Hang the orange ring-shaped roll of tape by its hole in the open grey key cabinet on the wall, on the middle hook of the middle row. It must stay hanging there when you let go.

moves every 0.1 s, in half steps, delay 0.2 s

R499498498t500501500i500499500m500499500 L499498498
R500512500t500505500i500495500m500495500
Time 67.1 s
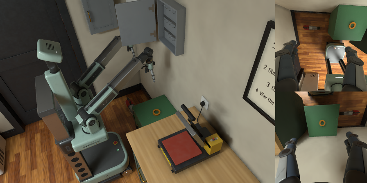C543 R494795605500600500462500592126t500425646i512574647m488574647e476744591 L451794696500600500538500408126t500575645i512426647m488426647e434743680

R501536502
R503570503501500497500t500504500i500496500m500496500
R506600504t500504500i500496500m500496500
R506622504
R508638504501500497500t500503501i500498501m500498501
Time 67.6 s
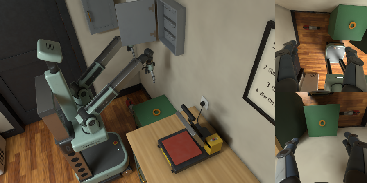C543 R494799605500600500461500592121t500430646i512568647m488568647e476748591 L451794695500600500538500408126t500575645i512426647m488426647e434743680

R508644506t500515503i500488502m500488502
R508648506501500497500t500506502i500495501m500495501
R506648506501500497500t500517502i500487502m500487502
R506648506502500495500t500499499i500501499m500501499
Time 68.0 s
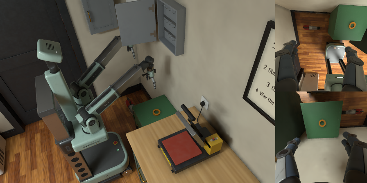C543 R495819606501600500462500592111t500436647i512564648m488564648e475765591 L451794695500600500538500408126t500575645i512426647m488426647e434743680

R506648506t500491497i500507498m500507498
R508648506
R508648506501500497500
R508648506501500497500t500497499
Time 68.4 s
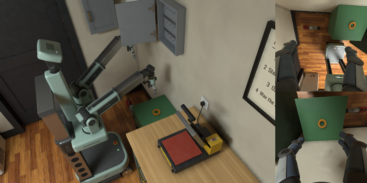C543 R497842607503600501462500592099t500442648i512558648m488558648e475784591 L451794695500600500538500408126t500575645i512426647m488426647e434743680

R508646506502500495500
R508646506
R508646506
R509648507501500497500
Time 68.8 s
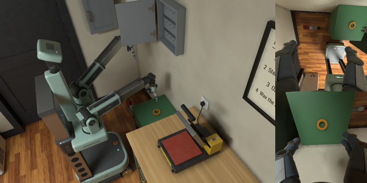C543 R498865608504600502462500592114t500434646i512565647m488565647e476804592 L451794695500600500538500408126t500575645i512426647m488426647e434743680

R509648507501500497500
R509648507502500495500
R508640506
R506630504
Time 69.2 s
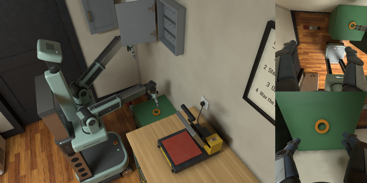C543 R500888610506600502462500592114t500434645i512565647m488565647e476823593 L451794695500600500538500408126t500575645i512426647m488426647e434743680

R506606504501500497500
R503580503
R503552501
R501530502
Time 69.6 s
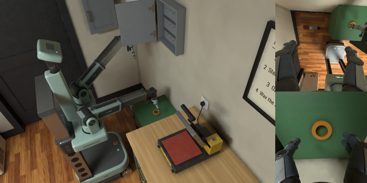C543 R501909611507600503462500592114t500434645i512565647m488565647e477841594 L451794695500600500538500408126t500575645i512426647m488426647e434743680

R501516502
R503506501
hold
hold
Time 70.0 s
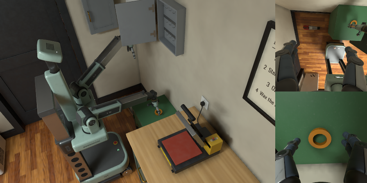C543 R501916611508600503462500592114t500434645i512565647m488565647e477847594 L451794695500600500538500408126t500575645i512426647m488426647e434743680

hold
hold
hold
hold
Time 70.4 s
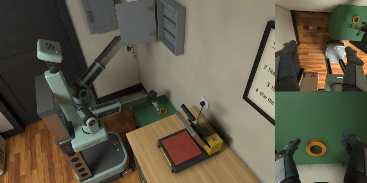C543 R501916611508600503462500592114t500434645i512565647m488565647e478847594 L451794695500600500538500408126t500575645i512426647m488426647e434743680

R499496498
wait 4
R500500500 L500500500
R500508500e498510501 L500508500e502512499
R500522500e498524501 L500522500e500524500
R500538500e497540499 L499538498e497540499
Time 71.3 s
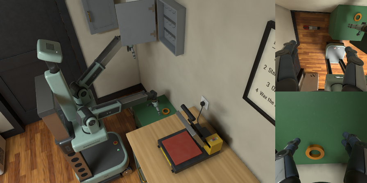C543 R501916611508600503462500592114t500434645i512565647m488565647e478847594 L451794695500600500538500408126t500575645i512426647m488426647e434743680

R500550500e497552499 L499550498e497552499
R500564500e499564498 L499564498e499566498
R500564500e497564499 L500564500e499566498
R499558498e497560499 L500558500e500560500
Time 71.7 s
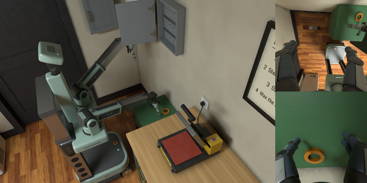C543 R501922611508600503462500592114t500434645i512565647m488565647e478852594 L451800695500600500538500408126t500575645i512426647m488426647e434748680

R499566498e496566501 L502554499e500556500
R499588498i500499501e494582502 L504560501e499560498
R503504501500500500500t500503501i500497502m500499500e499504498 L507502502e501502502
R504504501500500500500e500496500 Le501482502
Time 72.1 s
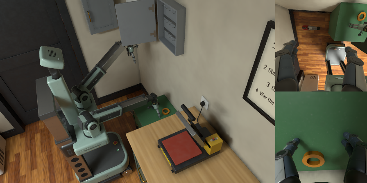C543 R501924611508600504461499592115t500433645i512566645m488565647e478857594 L450809695500600500538500408126t500575645i512426647m488426647e434757680

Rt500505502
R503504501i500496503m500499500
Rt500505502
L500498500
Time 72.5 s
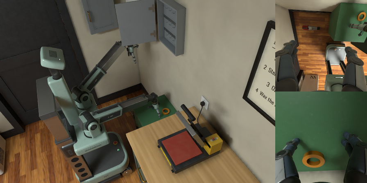C543 R502924611507600504461499592115t500433645i512566646m488564647e478857594 L451808695500600500538500408126t500575645i512426647m488426647e435757680

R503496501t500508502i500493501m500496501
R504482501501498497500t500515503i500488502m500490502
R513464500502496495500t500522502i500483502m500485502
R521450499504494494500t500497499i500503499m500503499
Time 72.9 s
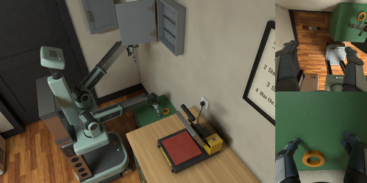C543 R502924611507600504461499592110t500436646i512563647m488562647e478856594 L451808696500600500538500408126t500575645i512426647m488426647e434757680

R542450498505490490500
R560466496507484485500i500510498
R577482497509480482500
R587492495510480480500
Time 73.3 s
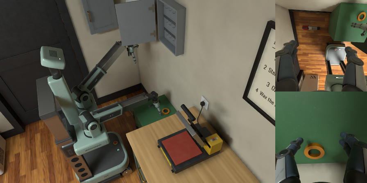C543 R506918611511599506458499591105t500439647i512561647m488560647e479851593 L451808696500600500538500408126t500575645i512426647m488426647e434757680

R581498495509482482500
R568500495507486485500
R546500497505490490500
hold
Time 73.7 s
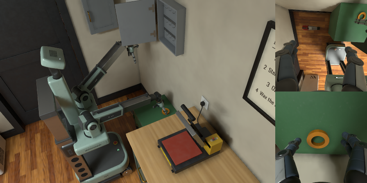C543 R518916611519597513449499586110t500436646i512563647m488563647e486851590 L451808696500600500538500408126t500575645i512426647m488426647e434757680

hold
hold
hold
hold
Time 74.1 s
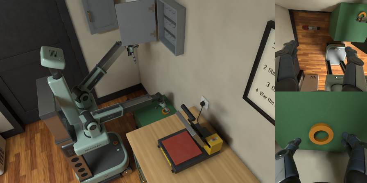C543 R523916611522596515446499584110t500436646i512563647m488563647e489851588 L451808696500600500538500408126t500575645i512426647m488426647e434757680

R500498500 L499500498
Re500500500 L499504498e500508500
Re499502498 L499512498e500516500
Re499502498 L499520498e500524500
R500496500e499502498 L500528500e500530500
Re499504498 L500536500e500538500
Re499506498 L500542500e500544500
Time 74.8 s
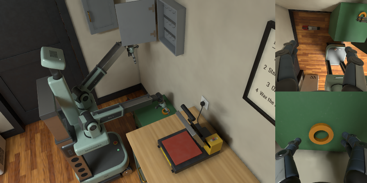C543 R523916611522596515446499584110t500436646i512563647m488563647e489852588 L451810696500600500538500408126t500575645i512426647m488426647e434759680

Re499506498 L499548498e500552500
Re499506498 L499550498e500554500
Re499508498 L499554498e500556500
Re499508498 L499556498e500558500
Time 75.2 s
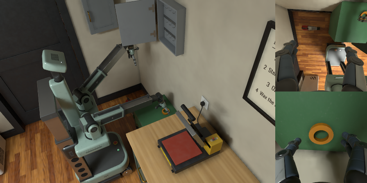C543 R523916611522596515446499584110t500436646i512563647m488563647e489852588 L451816696500600500538500408126t500575645i512426647m488426647e434765680

Re499506498 L500558500e500560500
Re499508498 L500558500e500560500
Re499510498 L500556500e500558500
Re499510498 L499552498e500554500
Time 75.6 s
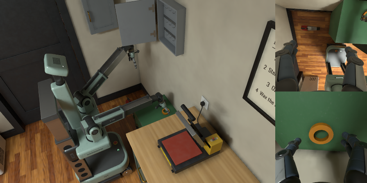C543 R523916611522596515446499584110t500436646i512563647m488563647e489854588 L451825695500600500538500408126t500575645i512426647m488426647e434774680

R499498498e499508498 L499546498e500550500
Re499508498 L499540498e501542497
Re499508498 L500536500e500538500
R500500500 L500526500
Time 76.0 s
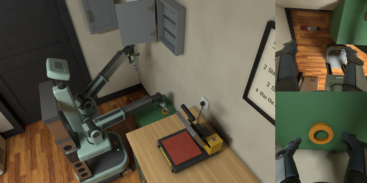C543 R523916611522596515446499584110t500436646i512563647m488563647e488855588 L451834696500600500538500408126t500575645i512426647m488426647e434782680

L500518500
L499510498
hold
hold
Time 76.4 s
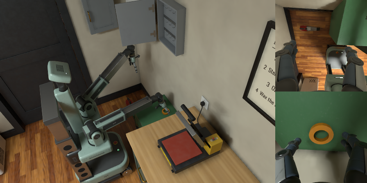C543 R523916611522596515446499584110t500436646i512563647m488563647e488856588 L451838696500600500538500408126t500575645i512426647m488426647e434787680

hold
hold
R506518504501500502500t500505500i500495500m500495500
R510534509499500503500t500513500i500488500m500488500
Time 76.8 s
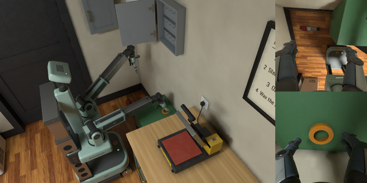C543 R523916611522596515446499584110t500436646i512563647m488563647e488856588 L451839695500600500538500408126t500575645i512426647m488426647e434788680

R510542511i500488500m500488500
R507536508i500488500m500488500
R504522505t500504500i500488500m500488500
Rt500503500i500488500m500488500
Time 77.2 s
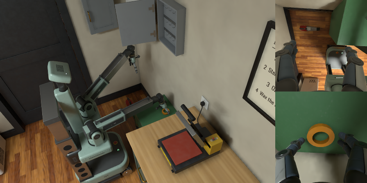C543 R524921612521597514446499584088t500447646i512552647m488552647e490859589 L451839695500600500538500408126t500575645i512426647m488426647e434788680

Rt500505500i500495500m500495500
Rt500508500i500495500m500495500
Rt500503500i500495500m500495500
Rt500517499i500484498m500484498
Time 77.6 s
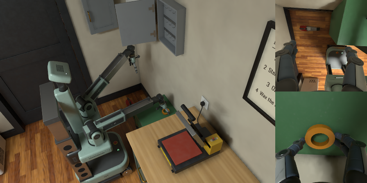C543 R524923613521597514446499584076t500450646i512543647m488543647e491861590 L451839695500600500538500408126t500575645i512426647m488426647e434788680

Rt500530495i500474495m500474495
Rt500535493i500472494m500472494
Rt500538491i500470493m500469493
Rt500538492
Ri500469494
hold
R500494500
R500490500 L500500500
R500484500e502486499 Le500500500
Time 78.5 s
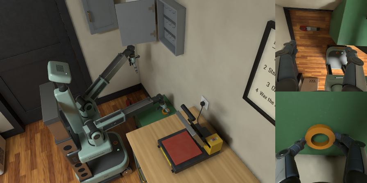C543 R524923613521597514446499584071t500452645i512541646m488541646e491861590 L451839695500600500538500408126t500575645i512426647m488426647e434788680

R500480500e502480499 Le500500500
R500474500e502476499 Le500498500
R500472500e502472499 Le499498498
R499466498e502468499 Le499496498
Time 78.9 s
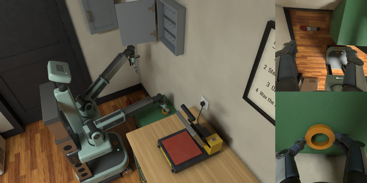C543 R524922613521597514446499584071t500452645i512541646m488541646e491860590 L451840696500600500538500408126t500575645i512426647m488426647e434788680

R499462498e502464499 Le499494496
R499458498e502458499 Le497496499
R500454500e502456499 Le497496499
R500450500e503452501 Le497494499
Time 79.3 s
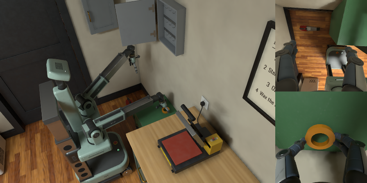C543 R524917613521597514446499584071t500452645i512541646m488541646e491855590 L451840696500600500538500408126t500575645i512426647m488426647e434788680

R500446500e503448501 Le497492499
R500444500e502446499 Le497492499
R500442500e502444499 Le499492496
R500440500e502442499 Le499492496
